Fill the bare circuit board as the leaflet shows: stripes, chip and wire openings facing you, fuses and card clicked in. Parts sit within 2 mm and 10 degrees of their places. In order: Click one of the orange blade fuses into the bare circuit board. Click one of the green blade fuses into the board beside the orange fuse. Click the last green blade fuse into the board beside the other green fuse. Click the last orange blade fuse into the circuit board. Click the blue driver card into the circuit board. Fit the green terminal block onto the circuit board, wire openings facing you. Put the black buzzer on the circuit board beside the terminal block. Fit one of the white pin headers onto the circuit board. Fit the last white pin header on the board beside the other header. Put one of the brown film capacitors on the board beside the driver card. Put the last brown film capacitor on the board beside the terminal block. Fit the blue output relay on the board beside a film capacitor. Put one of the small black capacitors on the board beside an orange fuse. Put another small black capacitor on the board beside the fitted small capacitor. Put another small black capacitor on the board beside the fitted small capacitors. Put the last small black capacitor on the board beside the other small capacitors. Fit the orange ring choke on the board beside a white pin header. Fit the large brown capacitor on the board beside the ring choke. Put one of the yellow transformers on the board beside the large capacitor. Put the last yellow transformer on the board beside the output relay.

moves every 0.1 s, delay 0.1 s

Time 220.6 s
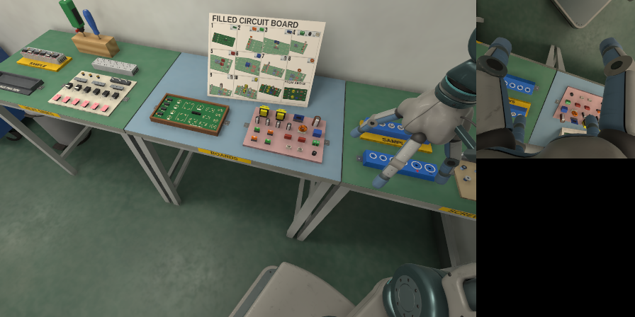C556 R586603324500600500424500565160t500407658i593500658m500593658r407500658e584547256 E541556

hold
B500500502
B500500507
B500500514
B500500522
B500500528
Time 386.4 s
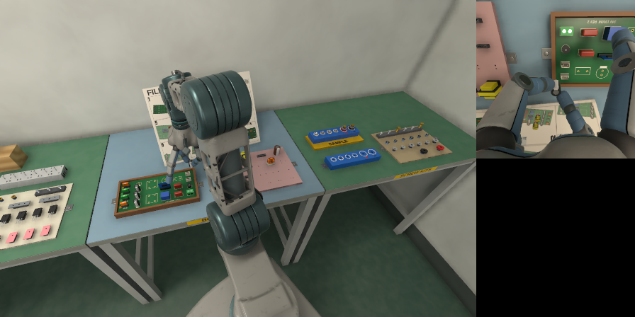C545 R454645391500600500414500551012t500485658i607500651m500516657r393500651e489553334 E463545

R448500489
R448501489
R448502489
R449505489
R454509490
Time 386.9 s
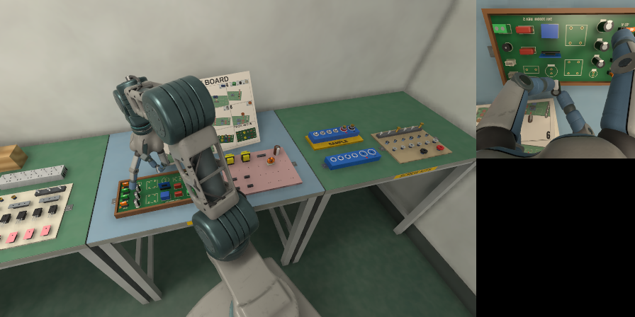C545 R426646385500600500414500551012t500485658i607500651m500516657r393500651e472556336 E463545

R461513492
R474517495
R486520497
R495516499
R498510500
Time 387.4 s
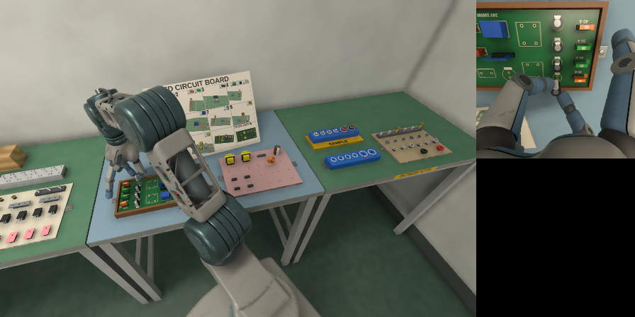C545 R409653382501600500414500551012t500485658i607500651m500516657r393500651e459562338 E463545

R500504500
hold
R501500500
hold
hold
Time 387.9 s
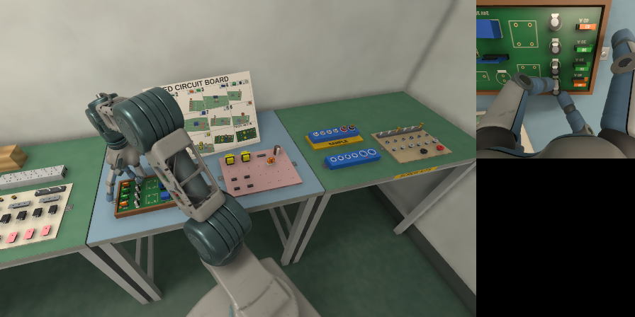C545 R408656382500600500414500551012t500485658i607500651m500516657r393500651e459563338 E463545

R500500500500499500500
R501501500500498501500
R501502500
R501503500
R500503500
R500503500
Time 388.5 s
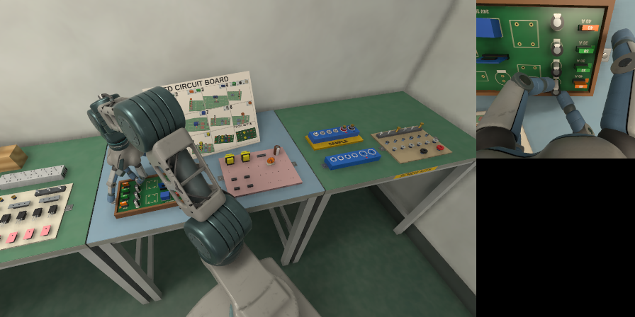C545 R409657382499600500413499550012t500485658i607500651m500516657r393500651e459563338 E463545

R500502500
hold
R500501500
hold
R500500500
Rt500503499m500495498
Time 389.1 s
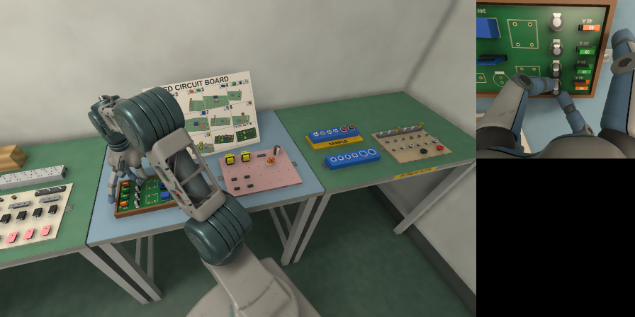C545 R409658382499600500413499550012t500485658i607500651m500516657r393500651e459563338 E463545

Rt500501499m500498499
Rt500499500m500501500
Rt500497500m500503500
Rt500497500m500503500
hold
Rt500498500i506500496r494500496
Ri510500493r489500492
R500499500i511500493r487500491
R500494500i509500494r489500491
R502488500i507500495r493500494
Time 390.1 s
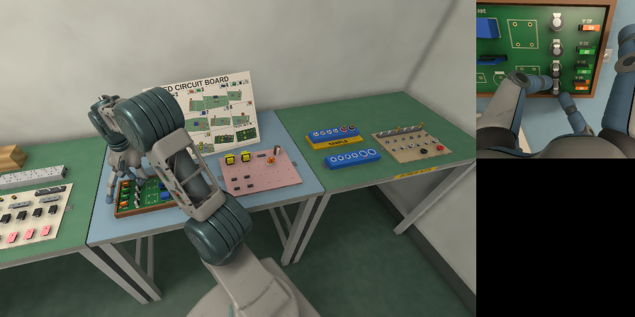C545 R409658382499600500413499550020t500480658i615500645m500519658r384500645e459563338 E463545

R509484502500502500500i506500495r496500496
R519483504500505500500t500501499m500499499
R533485508500507500500t500504498i501500499m500494497r501500500
R545490510500508500500t500501500i502500498m500499500r499500499
R552495511500509500500t500502499i499500500m500496498r501500501
